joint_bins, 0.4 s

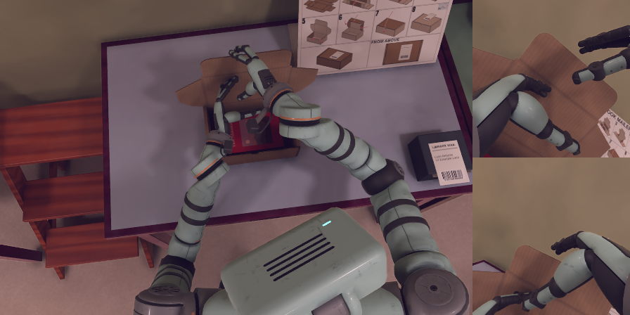R joints 70 14 -30 105 40 -87 84, 581 92 301, 39 54 -74, 85 11 52, 81, tips 13 -10 103, 17 88 105, 4 89 105. L joints 26 9 -12 120 13 -46 108, 575 73 213, 56 -83 -3, -83 -56 -6, 81, tips 13 11 103, 18 -89 104, 4 -89 105. Torso joints 178. Base. Camera 135 84 1084, 31 2 -95, -3 -100 -3

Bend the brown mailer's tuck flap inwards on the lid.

108 121 129 124 107 162 134 255 128 128 128 128 128 128 128 128 128 129 128 128 127 127 128 129 253 128 128 128 128 128 128 128 128 128 128 128 128 128
